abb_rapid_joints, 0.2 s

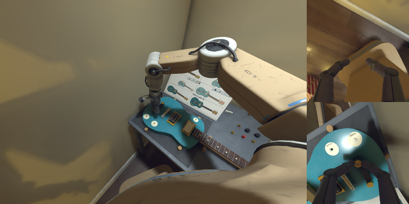R joints 95 11 -110 72 -72 9 152, 451 -165 833, 0 0 -100, 100 1 0, 14, tips 0 -16 146, 0 15 146. L joints 17 28 -120 54 1 -22 -96, 50 331 430, 0 0 -100, 84 -54 0, 40, tips 0 28 146, 0 -28 147. Torso joints 475. Base. Head -20 49. Camera 96 -26 1342, 62 -23 -75, -34 -94 0
T_ROB_R: MoveAbsJ [94.8,11.0,-110.0,72.3,-72.2,8.6,151.8], vmax, fine, tool0;
T_ROB_R: g_MoveTo 14.1;
T_ROB_R: Set_thumb [0.0,-15.6,145.9];
T_ROB_R: Set_index [0.0,15.1,146.1];
T_ROB_L: MoveAbsJ [16.7,28.3,-120.5,53.7,0.7,-21.9,-96.5], vmax, fine, tool0;
T_ROB_L: g_MoveTo 39.8;
T_ROB_L: Set_thumb [0.0,28.4,146.0];
T_ROB_L: Set_index [0.0,-27.9,146.5];
Set_torso [475.3];
Set_base [0.0,0.0,0.0];
Set_head [-20.1,48.6];

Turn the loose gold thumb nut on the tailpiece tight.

T_ROB_R: MoveAbsJ [94.6,11.3,-109.5,72.7,-72.4,7.8,153.9], vmax, fine, tool0;
T_ROB_R: g_MoveTo 14.5;
T_ROB_R: Set_thumb [0.0,-17.6,145.9];
T_ROB_R: Set_index [0.0,17.1,146.1];
T_ROB_L: MoveAbsJ [16.7,28.2,-120.5,53.5,0.7,-21.8,-96.5], vmax, fine, tool0;
T_ROB_L: g_MoveTo 40.0;
T_ROB_L: Set_index [0.0,-28.3,146.3];
